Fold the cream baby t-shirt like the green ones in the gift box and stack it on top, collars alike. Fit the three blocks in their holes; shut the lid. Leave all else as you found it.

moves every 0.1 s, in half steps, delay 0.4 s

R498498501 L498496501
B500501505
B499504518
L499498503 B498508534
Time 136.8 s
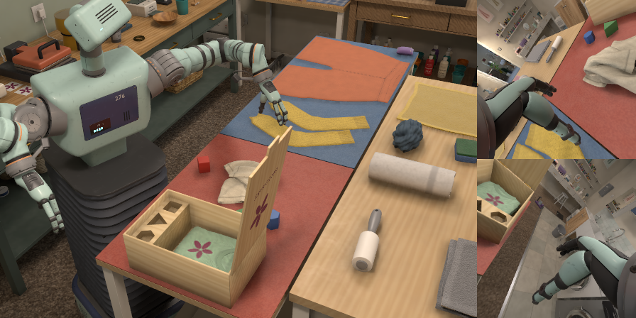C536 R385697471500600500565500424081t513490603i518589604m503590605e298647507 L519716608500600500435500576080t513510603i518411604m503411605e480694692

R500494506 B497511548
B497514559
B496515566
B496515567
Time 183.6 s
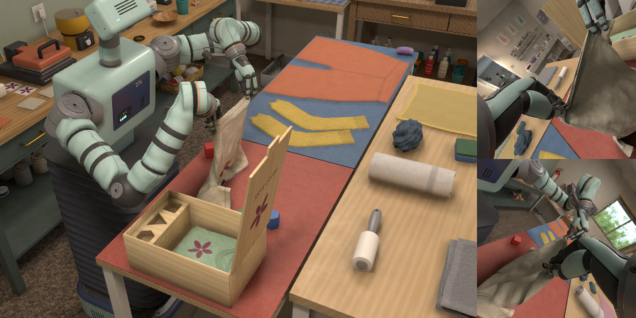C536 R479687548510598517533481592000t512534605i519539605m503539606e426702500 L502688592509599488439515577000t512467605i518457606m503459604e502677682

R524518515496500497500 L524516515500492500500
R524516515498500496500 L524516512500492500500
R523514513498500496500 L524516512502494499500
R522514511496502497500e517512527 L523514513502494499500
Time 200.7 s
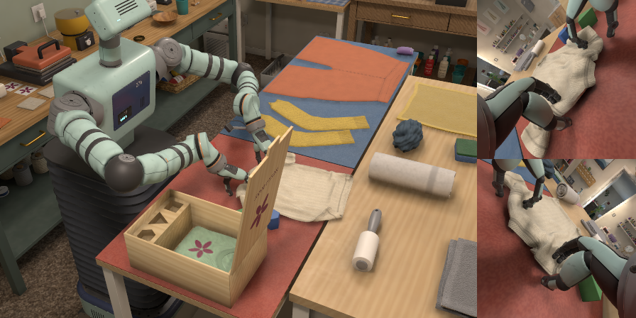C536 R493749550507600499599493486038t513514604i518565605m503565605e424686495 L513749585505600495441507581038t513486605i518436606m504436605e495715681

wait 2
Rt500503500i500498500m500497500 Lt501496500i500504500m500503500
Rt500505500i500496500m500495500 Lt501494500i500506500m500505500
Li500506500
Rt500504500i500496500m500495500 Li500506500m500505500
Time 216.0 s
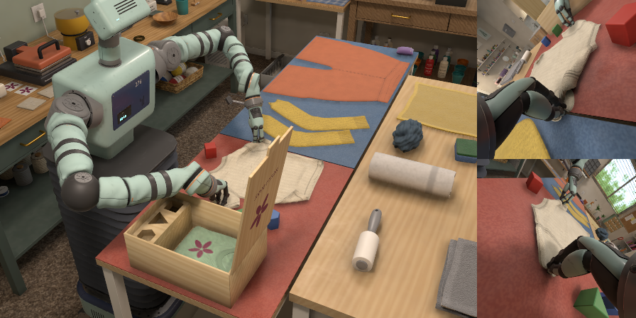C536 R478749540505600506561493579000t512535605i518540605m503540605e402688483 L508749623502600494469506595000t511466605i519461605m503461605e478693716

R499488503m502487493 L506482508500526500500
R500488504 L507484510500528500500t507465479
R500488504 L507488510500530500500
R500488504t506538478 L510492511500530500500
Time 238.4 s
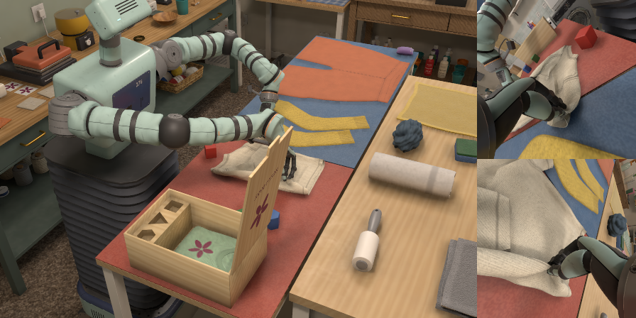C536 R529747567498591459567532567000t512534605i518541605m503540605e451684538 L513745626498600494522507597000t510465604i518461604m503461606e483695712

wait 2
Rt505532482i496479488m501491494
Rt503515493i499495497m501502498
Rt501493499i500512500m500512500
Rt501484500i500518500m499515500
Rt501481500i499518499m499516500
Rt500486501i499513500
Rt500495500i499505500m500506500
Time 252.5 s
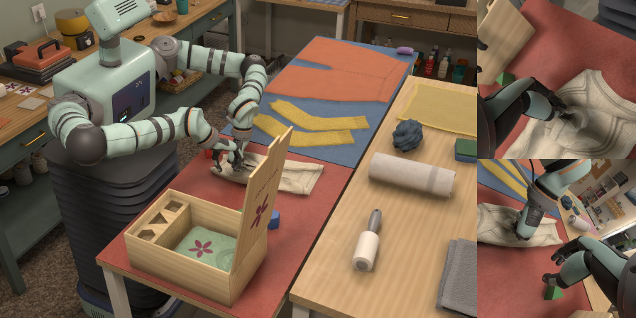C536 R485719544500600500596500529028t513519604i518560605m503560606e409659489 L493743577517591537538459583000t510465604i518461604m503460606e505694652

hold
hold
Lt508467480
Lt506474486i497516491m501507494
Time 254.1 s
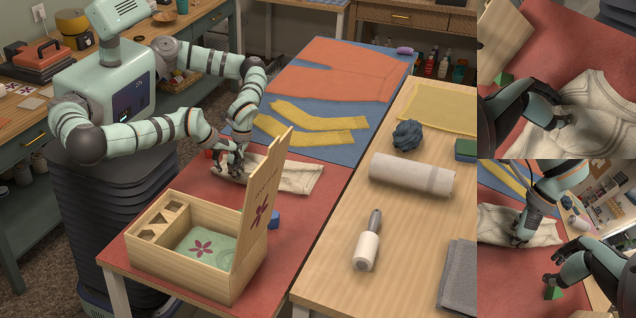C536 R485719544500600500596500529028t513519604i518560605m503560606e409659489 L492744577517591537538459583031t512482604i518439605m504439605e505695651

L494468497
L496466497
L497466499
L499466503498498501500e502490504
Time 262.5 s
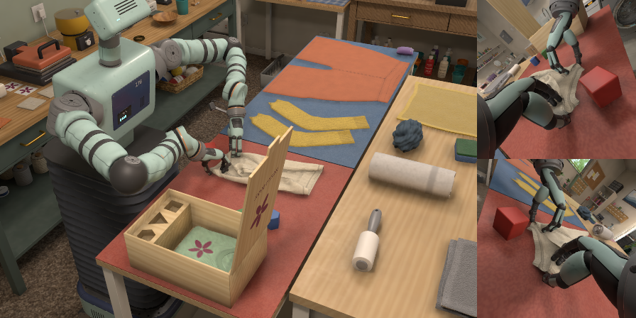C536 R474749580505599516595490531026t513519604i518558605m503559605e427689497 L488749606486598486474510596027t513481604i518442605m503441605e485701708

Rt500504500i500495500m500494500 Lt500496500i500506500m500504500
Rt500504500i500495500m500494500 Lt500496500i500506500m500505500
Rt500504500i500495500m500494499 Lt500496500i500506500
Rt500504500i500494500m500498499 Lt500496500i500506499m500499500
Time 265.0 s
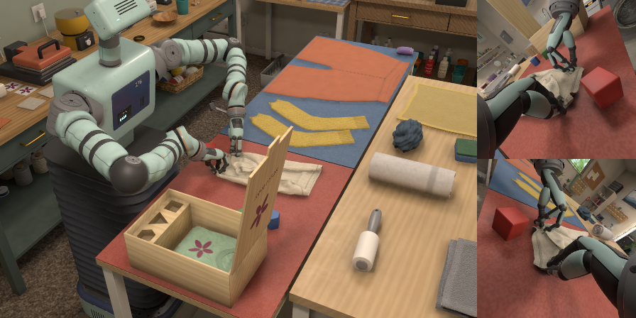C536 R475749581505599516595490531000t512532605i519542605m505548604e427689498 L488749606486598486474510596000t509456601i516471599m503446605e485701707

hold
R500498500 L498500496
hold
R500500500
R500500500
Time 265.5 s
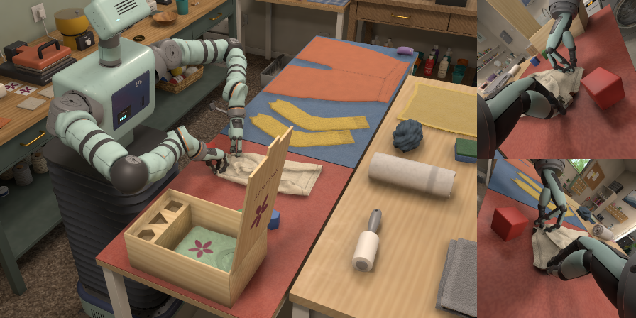C536 R475749581505599516595490531000t512532605i519542605m505547604e427689498 L488749605486598486474510596000t509456601i516471599m503446605e486701707

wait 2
R499490498 L499490498
R501478497t506536479 L502480499
R503470496 L504472498
R503464496 L504464498
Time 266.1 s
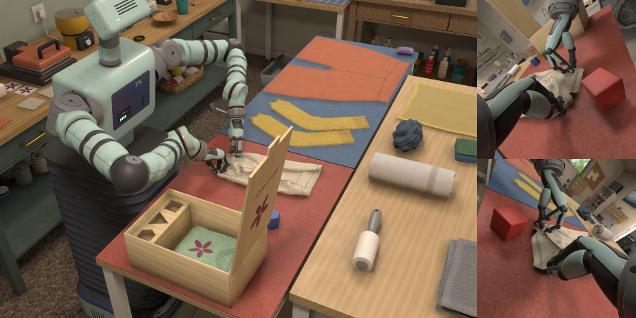C536 R476749581505599516595490531000t512532605i519542605m505547604e427689498 L488748605486598486474510596000t509456601i516471599m503446605e486702707

R503460496498500501500 L506460499502498499500
R506460495496500500500 L508460498503496496500
R508462494494500501500 L509462495504496495500
R508464494494500501500 L512464496504496495500
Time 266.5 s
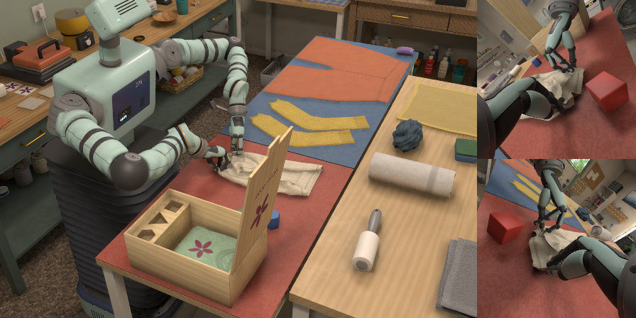C536 R477744580505599516595490531000t512532605i519542605m505548604e427684498 L489744604486598486474510596000t509455600i516471599m503446606e487698706

R509470495496500500500e504462507 L510470497505496497500
R507476496496498502500e504468507 L505476497504496498500
R501486497 L501484497501498497500
R497494499 L499494498
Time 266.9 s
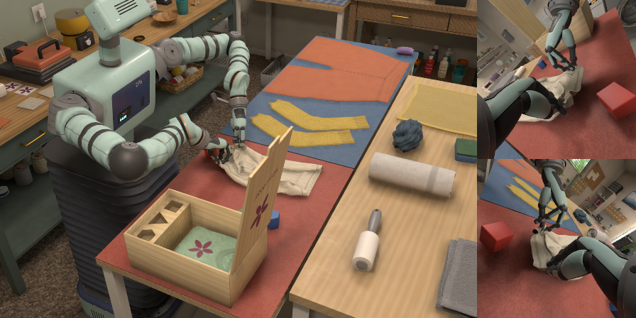C536 R478736579505599513595491531000t512532605i519542605m505548604e428676498 L491736604489599488472508596000t509455600i516471599m503446606e489693705

R497496499
hold
hold
hold
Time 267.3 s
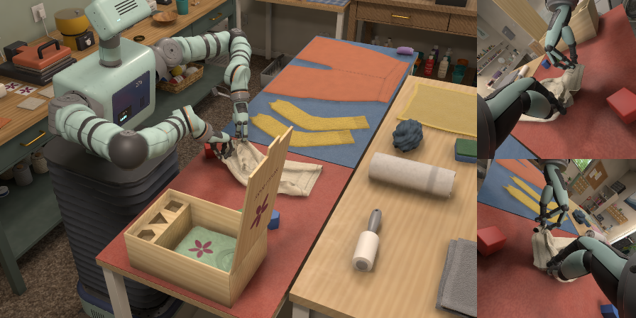C536 R480733578504599511594493532000t512532605i519542605m505548604e428671499 L493733604491599490470507595000t509455600i516471599m503446606e490691704

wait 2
R504492498499500503500 L502490499503498501500
R511484494500500504500 L505484497504498503500
R514480493501500506500 L509480495505498504500
R516478492501500506500 L511478494505498504500
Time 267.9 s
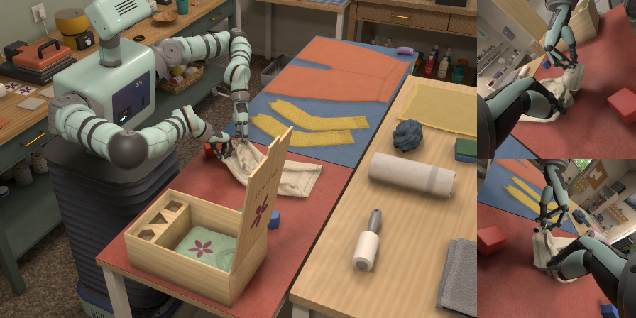C536 R480732578504599511594493532000t512532605i519542605m505548604e428671499 L493733604491599490470507595000t509455600i516471599m503446606e490691704

R518476491502500508500 L512478494505498506500
R519476490502498508500 L514476493505498506500
R522476491502498508500 L517474493505498506500
R526476489503500510500 L519474493505498506500
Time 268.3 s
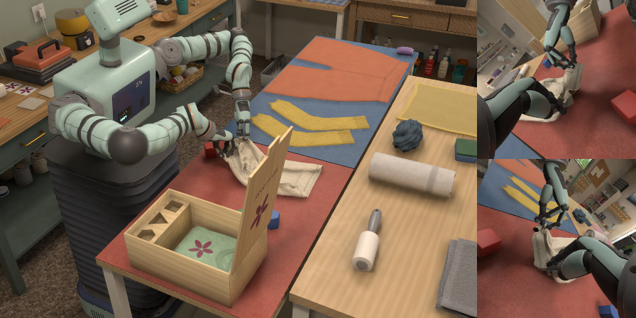C536 R483730577500599511595497532000t512532605i519542605m505548604e429667500 L495730603488599492469504595000t509455600i516471599m503446606e492689702

R528476488502500512500 L520476492506498508500
R529478487502498512500 L524478490506498508500
R531480486504498512500 L526480489506498508500
R533482485504498512500 L528484488507496510500
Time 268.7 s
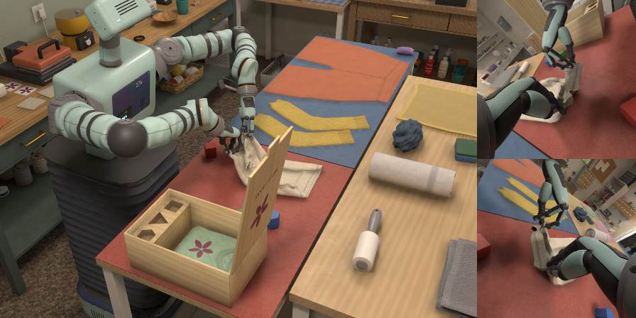C536 R488725575493599512594503533000t512532605i519542605m505548604e429663501 L498725602483599496467498594000t509455600i516471599m503446606e495686698

R535484484504498512500 L531484486507496510500
R536486486506498512500 L536484486506498511500
R537486485506498512500 L537486485506498512500
R538486482505498513500 L539488484506498512500
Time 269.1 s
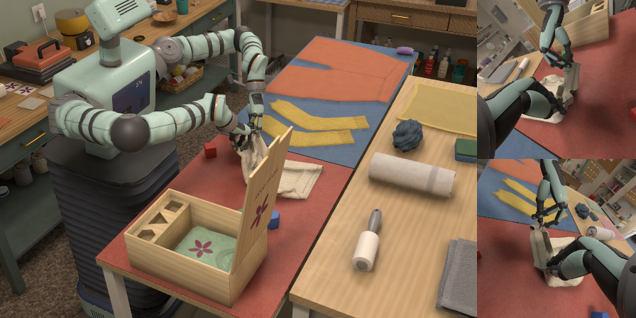C536 R495721573483597515593511534000t512532605i519542605m505548604e431663504 L504721600477597501466491594000t509455600i516471599m503446606e498685693

R536490483505498513500 L538488482506498512500
R537492485506498511500 L538492482506496512500
R536494486505500509500 L537494485505496509500
R533496485503500505500 L536496486503498505500
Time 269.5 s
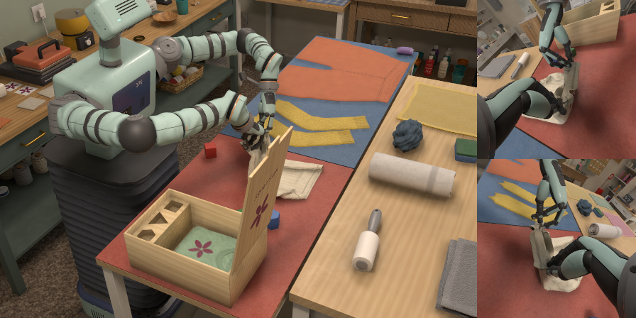C536 R503718569473595518591519537000t512532605i519542605m505547604e436666508 L512718597467594505466483592000t509455600i516471599m503446606e501684685

R531498486 L533498485501498502500
R531500486 L529500487
R529502487 L528502488501498497500
R528504488 L528504488501498497500
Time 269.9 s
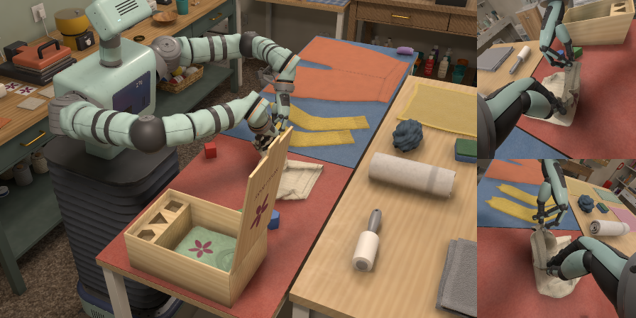C536 R511717566465591522589525539000t512532605i519542605m505547604e441670515 L521717593459591508466476591000t509455600i516471599m503445606e504684677

R523506488 L526504489501498497500
R521506489499500498500 L523504488
R519504490 L520506492499498498500
R518504491 L517506493
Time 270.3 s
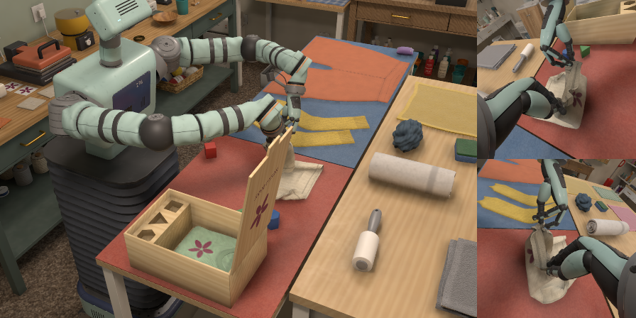C536 R519718563464591522589525539000t512532605i519542605m505547604e445673521 L529718590458591508465475590000t509455600i516471599m503445606e505685671

R514504493499500498500 L514504493501498497500
R511504494 L511502492
R503502496 L507500496
hold
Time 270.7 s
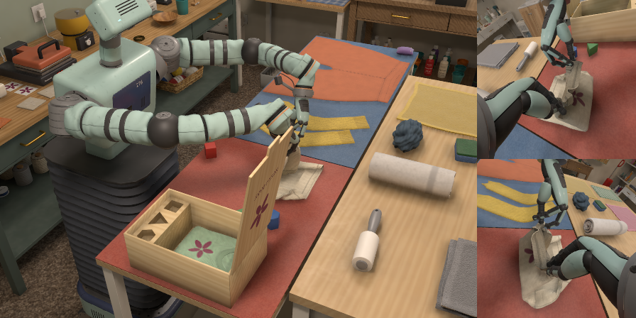C536 R525720561465591522589525539000t512532605i519542605m505547604e448675529 L534720588459591508464476590000t509455600i516471599m503445606e506686667

hold
hold
hold
hold
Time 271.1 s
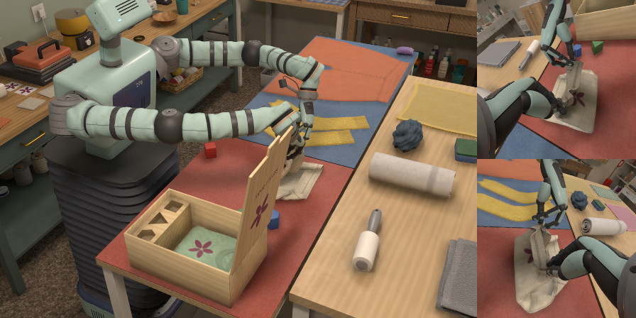C536 R528721560465591522589525539000t512532605i519542605m505547604e449677533 L537721587459591508463476590000t509455600i516471599m503445606e506686665

hold
R488492502499500498500 L488494502
R478488505 L480490506499502498500
R471488506499500498500 L477486508498502496500
R470488507498500496500e487482466 L474486507496502497500
R469488510 L472488510497504499500
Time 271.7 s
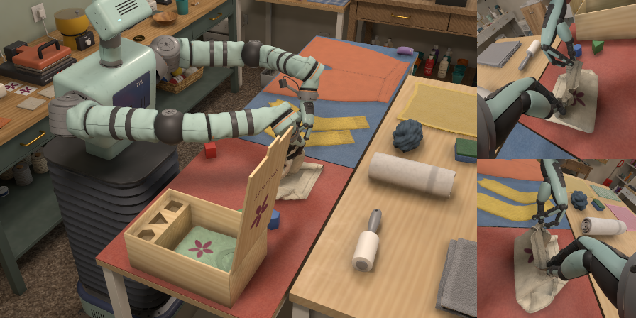C536 R527721560465591521589525539000t512532605i519542605m505547604e449676531 L537721587460591508463476590000t509455600i516471599m503445606e506686666

R469488510501500497500 L470488511499504498500
R467490510500500496500 L468488512498504496500
R463490511 L465488511496504497500
R461490511498500496500 L462490513496504497500
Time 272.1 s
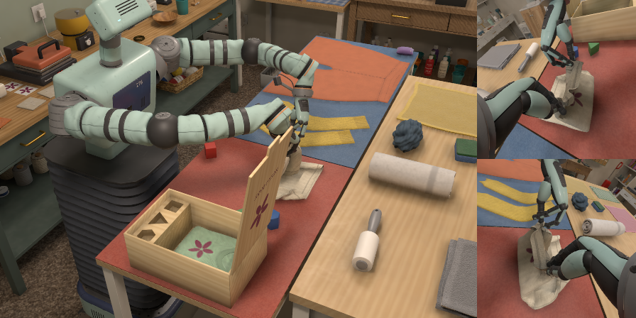C536 R522719562467592520589523538000t512532605i519542605m505547604e445672522 L532719589462592507464478591000t509455600i516471599m503445606e505686671

R460492514498500496500 L460494514498504496500
R458494515499500494500 L458496515497504495500
R456498514498500492500 L458498515496504493500
R454502515495502491500 L456500516495502491500
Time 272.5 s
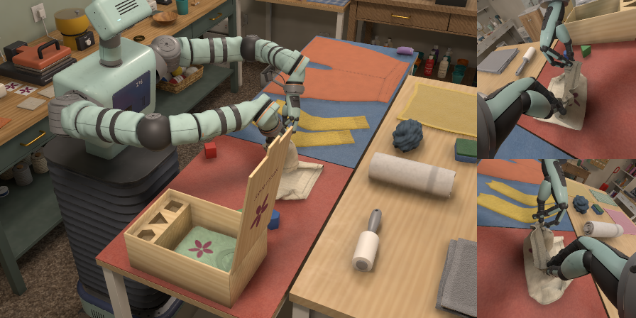C536 R516718564470593520590521538000t512532605i519542605m505547604e440669514 L525718592464593506466481592000t509454600i516471599m503445606e504685678

R452504516494502489500 L452504516494502489500
R452506516494502489500 L450506517494504489500
R452508516494502489500e481478485 L453508518496504488500
R454512515496502488500e486482491 L455510517496502488500
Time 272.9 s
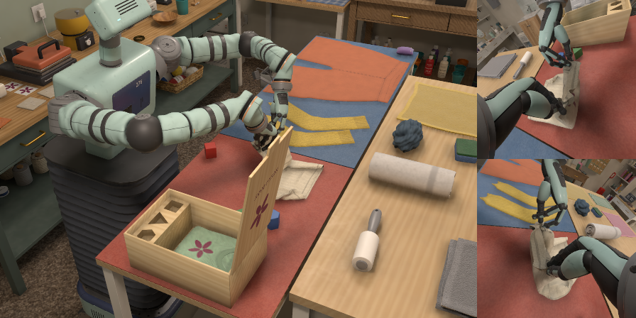C536 R507717568475595518591517537000t512532605i519542605m505547604e435665508 L517718595469595505468485593000t509454600i516471599m503445606e501685685

R456512516496502488500 L456512516494502489500
R456516516494502489500 L458516515494502492500
R457522513494500489500 L458522515495502494500
R460524514496500488500 L462524513495504494500
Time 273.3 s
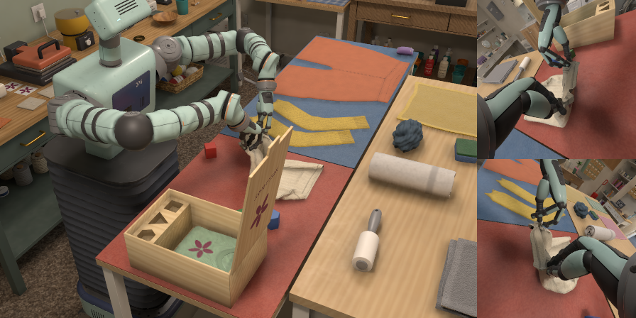C536 R497720571484598514593510535000t512533605i519542605m505548604e431660504 L507720599478598501468491594000t509454600i516471599m503445606e498685693

R462528513496502488500 L464528512495504494500
R465532511494502489500 L465530511495502494500
R467532510494500489500 L470530511495502494500
R473530509497500490500 L473530509495502496500
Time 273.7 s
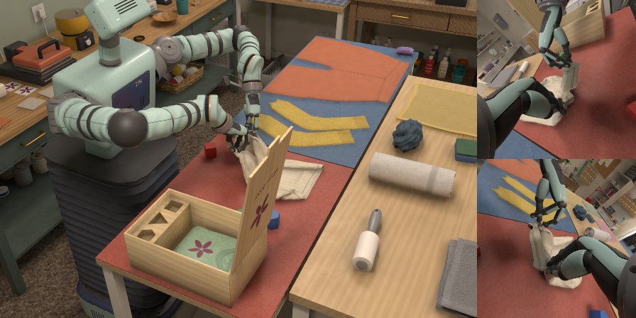C536 R489724574493599511594503533000t512533605i519542605m505548604e429660503 L499725602484599497469498595000t509454600i516471599m503445606e494686700

R479528507 L477530508497502499500
R480528506499500498500 L482528505498502501500
R482528505 L484528504499504503500
R485528506 L485528506500504504500
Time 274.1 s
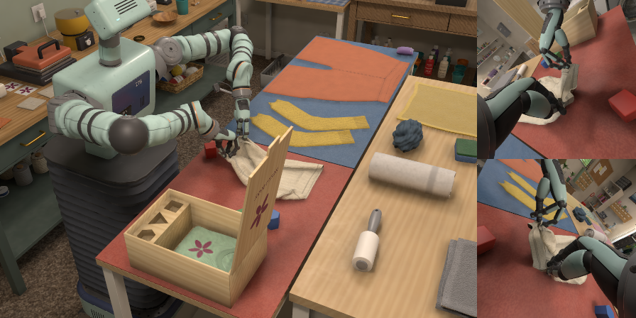C536 R482732577502600507594496533000t512533605i519542605m505548605e430666502 L492732605489599493472504596000t509454600i516471599m503445606e490689704

R487528505 L487526505499502503500
R489524501 L488524504499502503500
R489522501e503518501 L490522503
R492522502e504518503 L492520502499500503500
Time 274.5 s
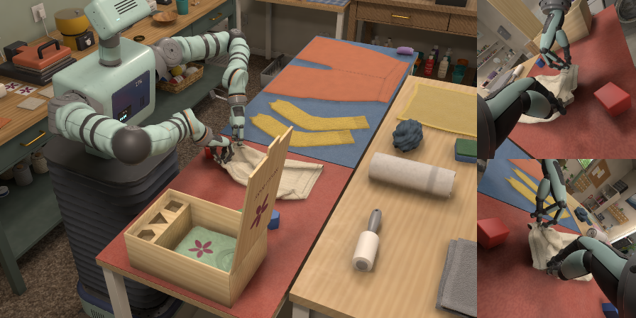C536 R479738578503600507594495532000t512533605i519542605m505548605e431672502 L489739606487599492474505596000t509454600i516471599m503445606e488693706

R494518501e503518501 L494518501
R496508500e502508499
hold
hold
